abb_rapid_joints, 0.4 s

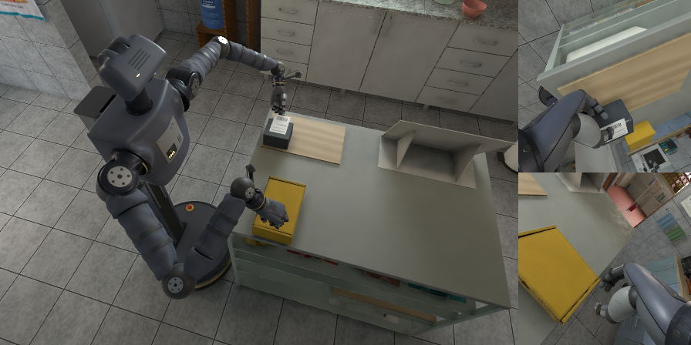R joints 60 36 -58 119 44 -96 50, 507 -112 1041, -5 -8 -100, 97 24 -7, 28, tips 15 25 124, 23 68 125, 6 69 126, -10 40 67, -22 39 60. L joints 0 82 -27 66 149 -76 65, 412 496 954, 34 -94 0, 0 0 100, 8, tips 15 -31 124, 16 -64 125, 6 -44 74, -10 -40 66, -21 -39 59. Torso joints 759. Base. Camera 586 -565 2002, -15 54 -83, 96 28 1
T_ROB_R: MoveAbsJ [60.1,36.0,-58.0,118.9,44.1,-95.8,50.3], vmax, fine, tool0;
T_ROB_R: g_MoveTo 28.3;
T_ROB_R: Set_thumb [14.9,25.2,124.0];
T_ROB_R: Set_index [23.5,68.2,125.0];
T_ROB_R: Set_middle [6.5,68.7,125.8];
T_ROB_R: Set_ring [-9.8,40.3,66.5];
T_ROB_R: Set_little [-21.7,39.0,60.0];
T_ROB_L: MoveAbsJ [-0.4,82.1,-27.3,66.4,149.4,-75.5,65.2], vmax, fine, tool0;
T_ROB_L: g_MoveTo 7.8;
T_ROB_L: Set_thumb [15.3,-31.0,123.9];
T_ROB_L: Set_index [15.7,-64.0,124.8];
T_ROB_L: Set_middle [5.9,-43.6,73.8];
T_ROB_L: Set_ring [-9.7,-40.1,65.6];
T_ROB_L: Set_little [-21.1,-38.9,59.3];
Set_torso [758.9];
Set_base [0.0,0.0,0.0];

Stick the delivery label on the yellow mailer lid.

T_ROB_R: Set_thumb [15.1,25.0,124.0];
T_ROB_R: Set_index [24.2,67.9,125.3];
T_ROB_R: Set_ring [-9.9,40.3,66.8];
T_ROB_R: Set_little [-21.3,38.3,59.4];
T_ROB_L: MoveAbsJ [-4.0,84.7,-27.5,72.5,152.8,-70.2,64.9], vmax, fine, tool0;
T_ROB_L: g_MoveTo 10.8;
T_ROB_L: Set_thumb [15.3,-28.0,124.9];
T_ROB_L: Set_index [15.7,-65.0,125.8];
T_ROB_L: Set_middle [5.9,-43.6,74.8];
T_ROB_L: Set_ring [-9.7,-40.1,66.6];
T_ROB_L: Set_little [-21.1,-38.9,60.3];
